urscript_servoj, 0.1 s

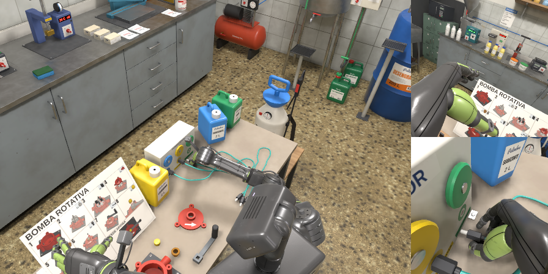R joints 57 31 -50 72 19 -81 112, 679 -291 16, 45 24 -86, 31 -94 -10, 16, tips 15 25 124, 16 68 125, 7 44 74, -10 40 66, -21 39 60. L joints 30 86 37 144 75 -101 117, 335 340 406, 79 -33 -52, -48 -86 -18, 96, tips 15 12 123, 21 -106 124, 4 -106 125, -13 -107 122, -28 -104 102. Torso joints 352. Base. Camera -193 432 1180, 55 -50 -66, -64 -76 4
servoj([0.9939, 0.5330, -0.8663, 1.2647, 0.3339, -1.4052, 1.9531]) # right
rq_move(212) # right
set_thumb([0.015, 0.025, 0.124]) # right
set_index([0.016, 0.068, 0.125]) # right
set_middle([0.007, 0.044, 0.074]) # right
set_ring([-0.010, 0.040, 0.066]) # right
set_little([-0.021, 0.039, 0.060]) # right
servoj([0.5197, 1.5057, 0.6474, 2.5106, 1.3139, -1.7597, 2.0438]) # left
rq_move(0) # left
set_thumb([0.015, 0.012, 0.123]) # left
set_index([0.021, -0.106, 0.124]) # left
set_middle([0.004, -0.106, 0.125]) # left
set_ring([-0.013, -0.107, 0.122]) # left
set_little([-0.028, -0.104, 0.102]) # left
set_torso([0.352])
set_base([0.000, 0.000, 0.0000])

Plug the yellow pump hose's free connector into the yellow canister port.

servoj([0.9887, 0.5219, -0.8705, 1.2450, 0.3310, -1.3920, 1.9536]) # right
rq_move(214) # right
set_thumb([0.015, 0.027, 0.124]) # right
set_index([0.015, 0.066, 0.125]) # right
set_middle([0.007, 0.044, 0.075]) # right
set_ring([-0.010, 0.040, 0.065]) # right
servoj([0.5175, 1.5088, 0.6447, 2.5099, 1.3122, -1.7560, 2.0457]) # left
set_base([0.000, 0.000, 0.0005])
